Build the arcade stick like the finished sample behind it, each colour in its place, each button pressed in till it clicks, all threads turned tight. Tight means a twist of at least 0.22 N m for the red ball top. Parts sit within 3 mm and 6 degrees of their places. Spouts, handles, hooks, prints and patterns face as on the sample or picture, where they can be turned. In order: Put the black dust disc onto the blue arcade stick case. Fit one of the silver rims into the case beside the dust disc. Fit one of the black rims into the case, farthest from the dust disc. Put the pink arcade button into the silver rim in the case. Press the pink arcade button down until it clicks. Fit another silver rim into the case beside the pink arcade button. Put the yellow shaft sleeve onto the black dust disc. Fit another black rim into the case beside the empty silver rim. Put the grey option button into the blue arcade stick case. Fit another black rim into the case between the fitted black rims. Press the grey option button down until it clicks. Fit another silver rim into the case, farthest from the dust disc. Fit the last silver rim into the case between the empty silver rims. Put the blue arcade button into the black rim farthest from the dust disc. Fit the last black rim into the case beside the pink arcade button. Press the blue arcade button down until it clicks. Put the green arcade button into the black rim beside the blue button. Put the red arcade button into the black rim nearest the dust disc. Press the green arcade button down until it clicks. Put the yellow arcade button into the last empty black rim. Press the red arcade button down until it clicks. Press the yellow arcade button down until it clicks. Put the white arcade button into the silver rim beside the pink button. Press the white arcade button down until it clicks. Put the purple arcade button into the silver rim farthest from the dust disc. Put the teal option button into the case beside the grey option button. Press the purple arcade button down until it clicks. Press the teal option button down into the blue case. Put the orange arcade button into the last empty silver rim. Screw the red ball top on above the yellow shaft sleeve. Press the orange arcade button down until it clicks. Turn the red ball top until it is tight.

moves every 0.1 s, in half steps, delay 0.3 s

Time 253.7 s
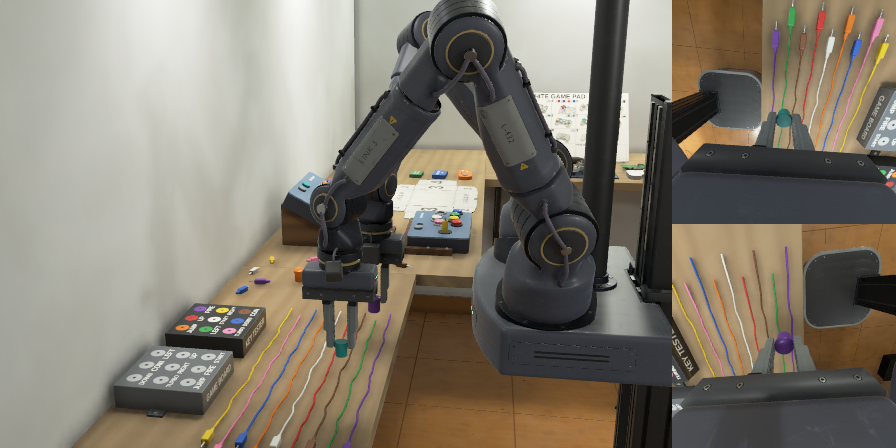C517 R515644593500600500598500480026e544523632 L497637524500600500402500520023e539517497

R542480598
R539486590
R531490572
R523492555
R513496531
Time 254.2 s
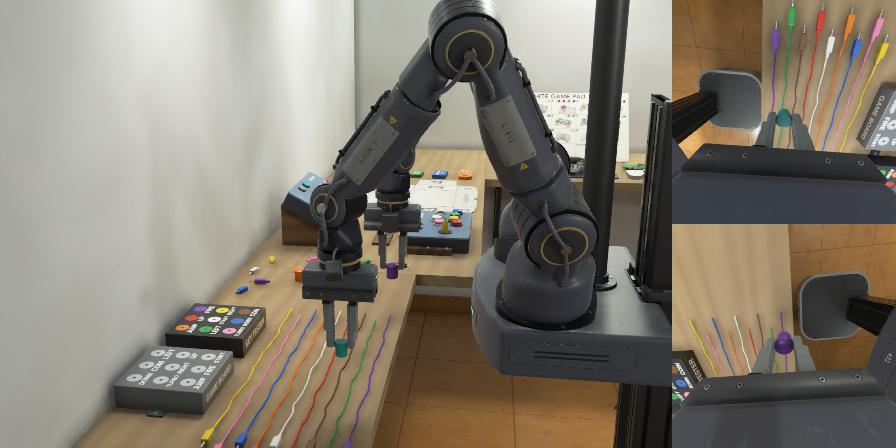C517 R526637619500600500598500480026e563516649 L497637524500600500402500520023e539517497

R507498514
hold
R503498501
hold
hold
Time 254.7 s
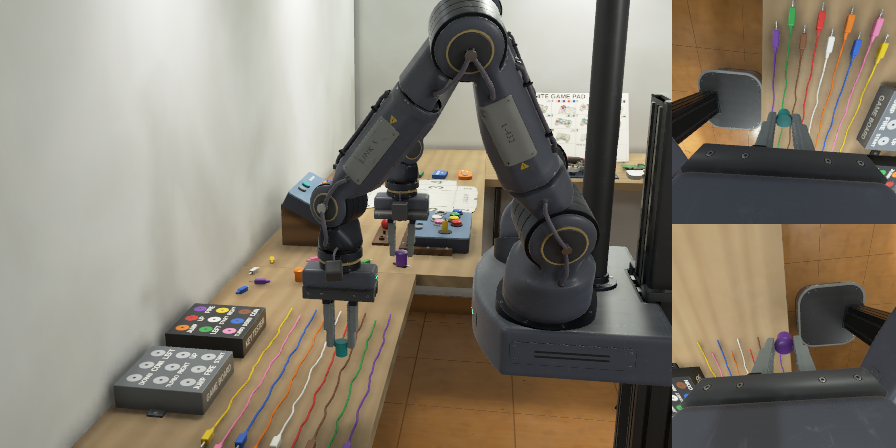C517 R531636632500600500598500480026e572514654 L497637524500600500402500520023e539517497

hold
hold
R501500497
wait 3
B500498500
B500494500
B499487500
B498479500
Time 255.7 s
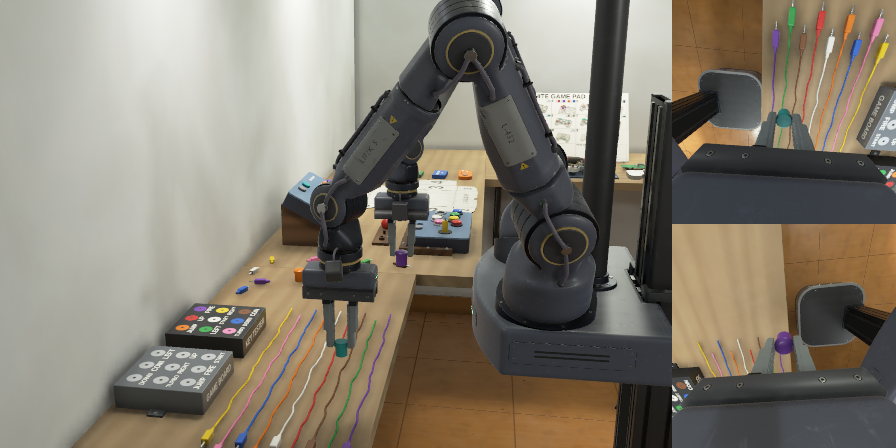C517 R531636631500600500598500480026e572514654 L497637524500600500402500520023e539517497

B498471500
B498464500
B497458500
B496452500
B496447500
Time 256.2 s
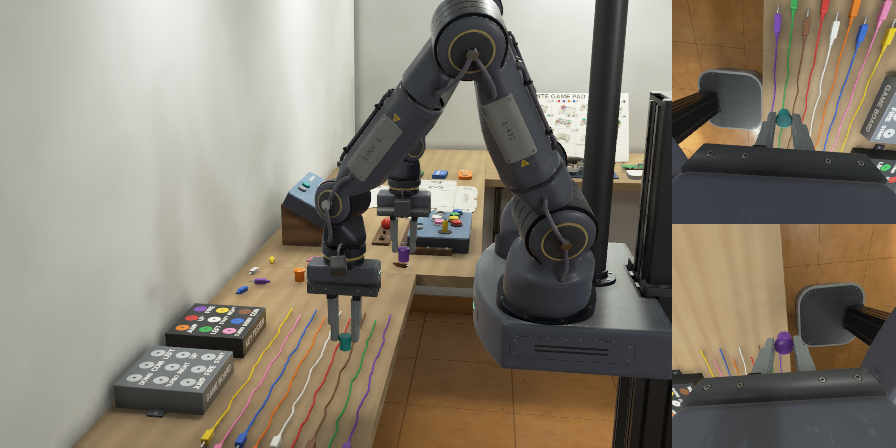C517 R533636639500600500598500480026e574514662 L500637531500600500402500520023e541517505

B496442500
B495436500
B495434500
B495429500
B495427500
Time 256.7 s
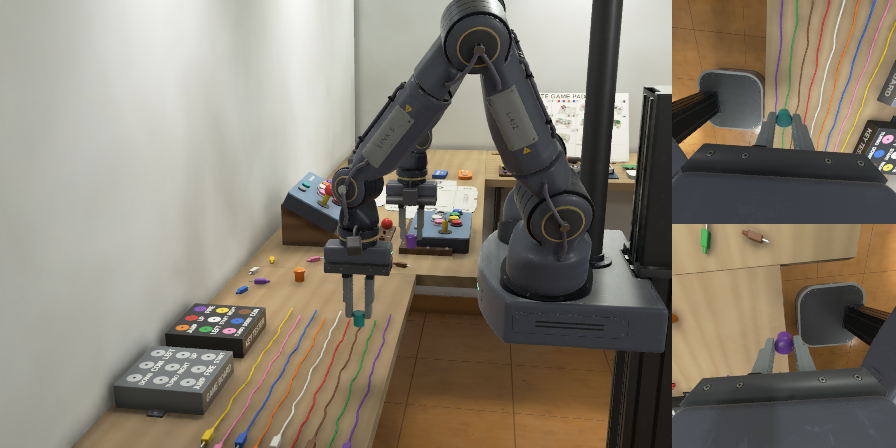C517 R540636664500600500598500480026e581514687 L506637556500600500402500520023e548517530

B495424500
B495424500
B494424500
B494425500
B495426500
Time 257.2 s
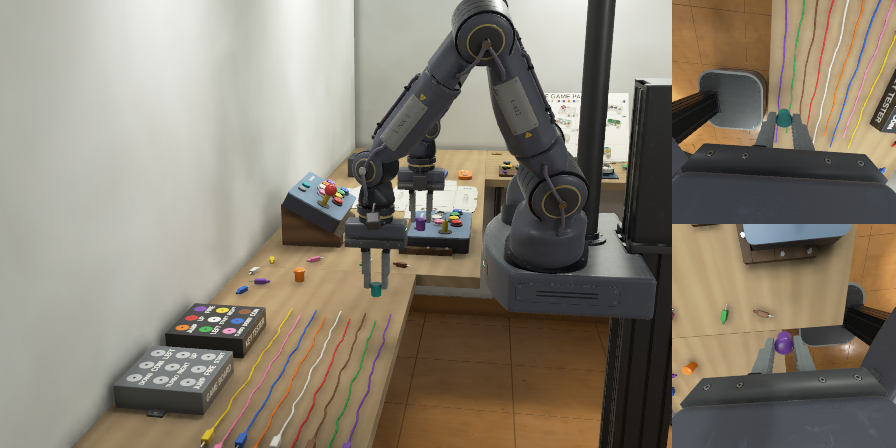C517 R549636699500600500598500480026e590514722 L516637592500600500402500520023e558517565

B495429500
B495430500
B495435500
B496437500
B496443500
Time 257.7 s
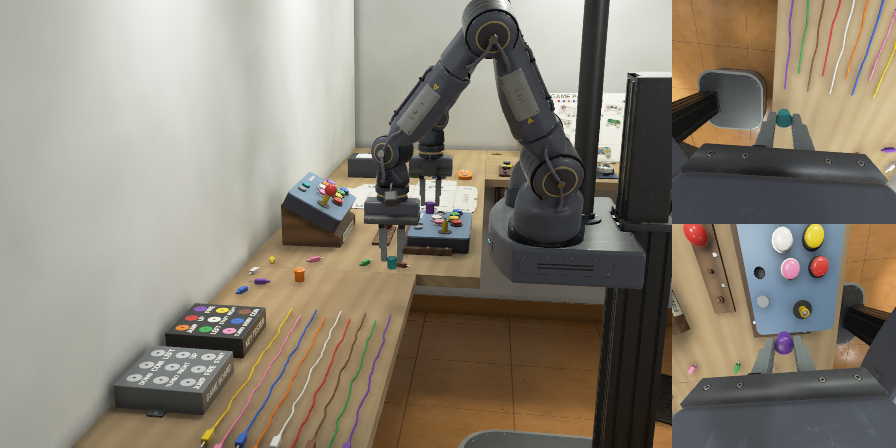C517 R560636737500600500598500480026e601514760 L526637629500600500402500520023e568517603

B496447501
B496454500
B497460500
B498466500
B498472500
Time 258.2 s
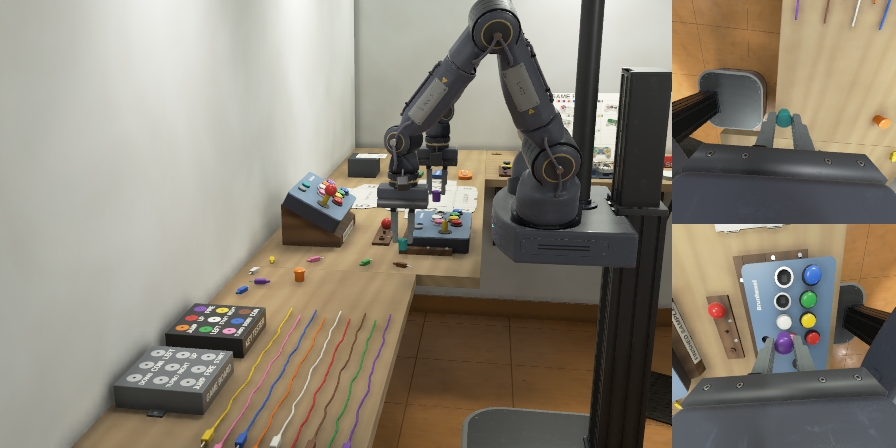C517 R568636768500600500598500480026e609514790 L535637660500600500402500519023e577517633

B499480500
B499487500
hold
hold
hold
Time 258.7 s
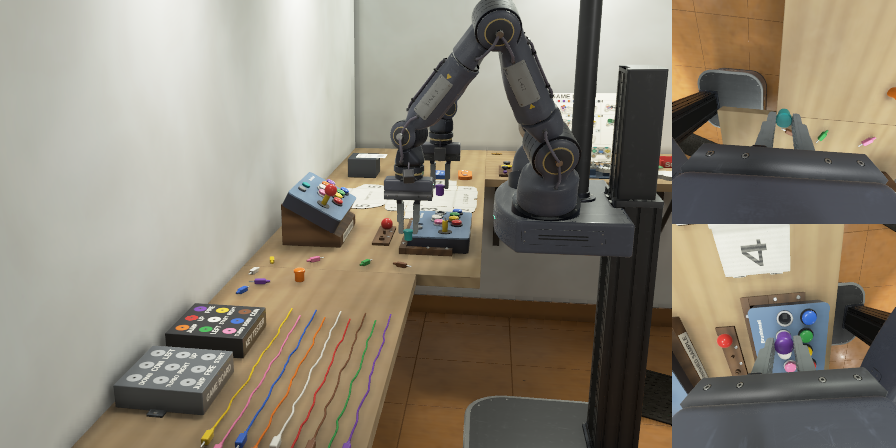C517 R573636784500600500598500480026e613514806 L539637676500600500402500519023e581517649

hold
hold
hold
hold
hold
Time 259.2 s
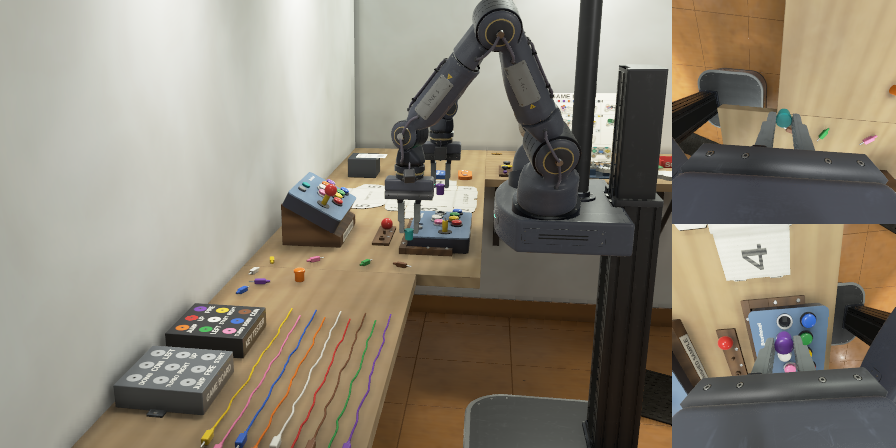C517 R573636785500600500598500480026e614514808 L539637677500600500402500519023e581517650

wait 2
R503506503
R504516507
R508532510
R508540512
R505542509
R503534503
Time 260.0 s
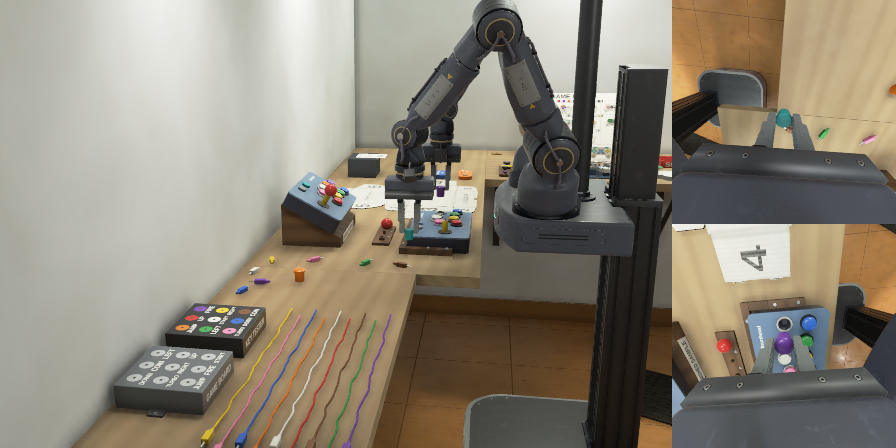C517 R573638786500600500598500480026e612515808 L539637677500600500402500519023e581517650

R502524499
R502512499
R502510499
R503510501
R503512501
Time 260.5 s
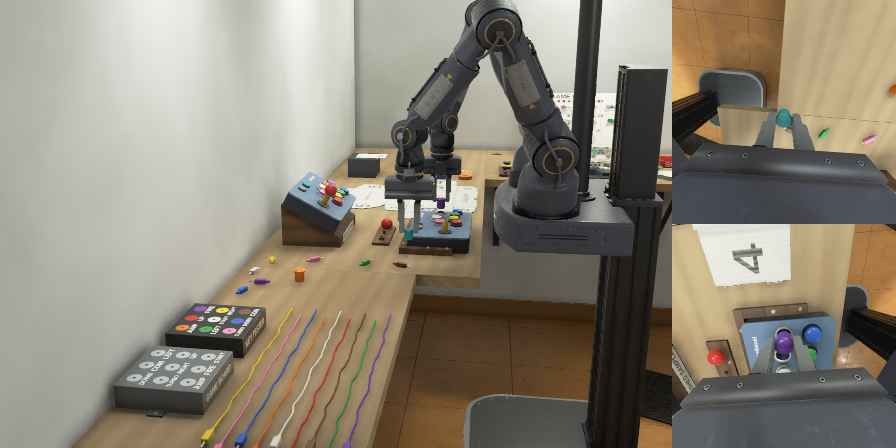C517 R574647787500600500598500480026e604519808 L539637677500600500402500519023e581517650

R502512499
R502512499
R502512499
R503516501
R503518501
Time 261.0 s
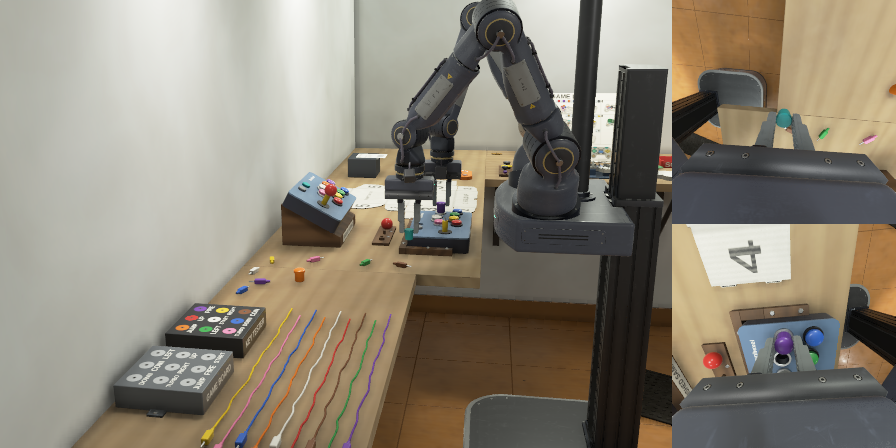C517 R574650787500600500598500480026e600520807 L539637677500600500402500519023e581517650

R503516501
R503514501
hold
hold
hold
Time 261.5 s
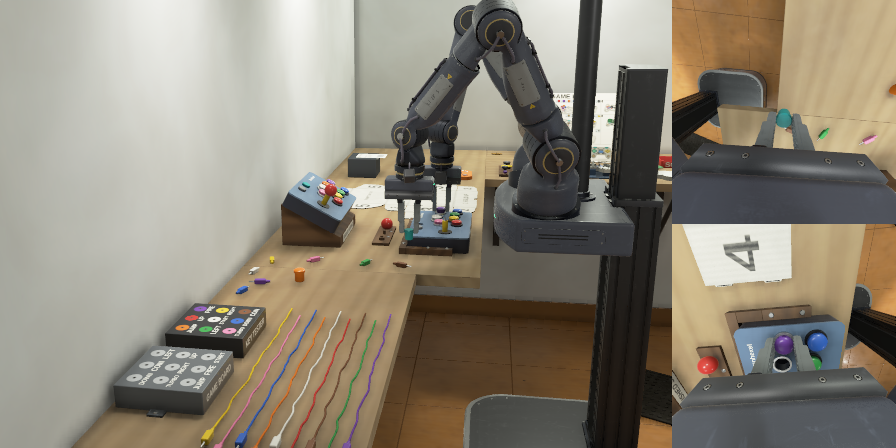C517 R574654787500600500598500480026e596522806 L539637677500600500402500519023e581517650

R503502501500500500510
R503502501500500500508
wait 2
R500500500
R500490500
R502482499
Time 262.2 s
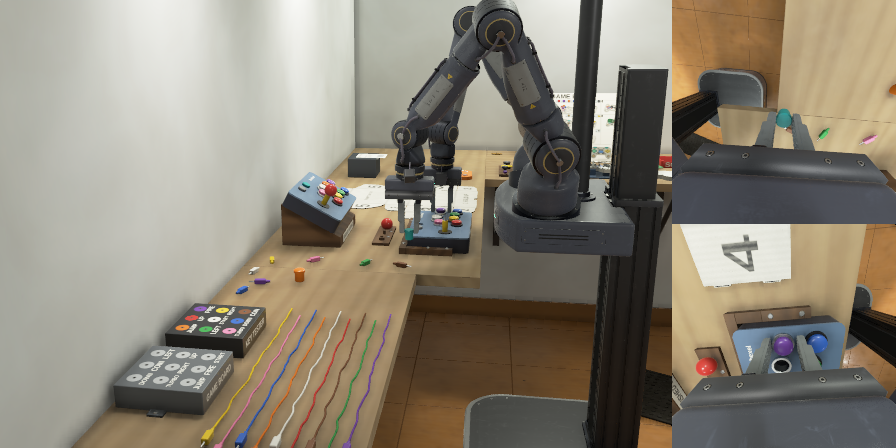C517 R574655787500600500598500480036e595523805 L540637677500600500402500519023e581517650

R501480497
R502482495
hold
R501496497
hold
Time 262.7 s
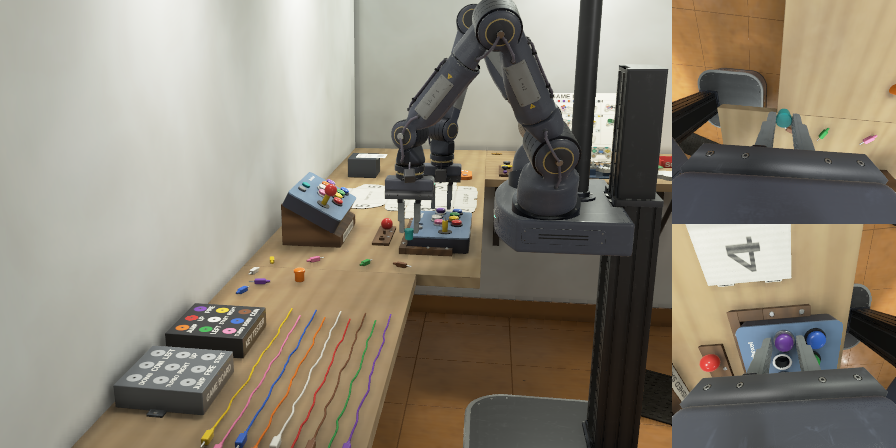C517 R574652787500600500598500480034e598521806 L540637677500600500402500519023e581517650

R502498499500500500466
R503498501
hold
hold
hold
hold
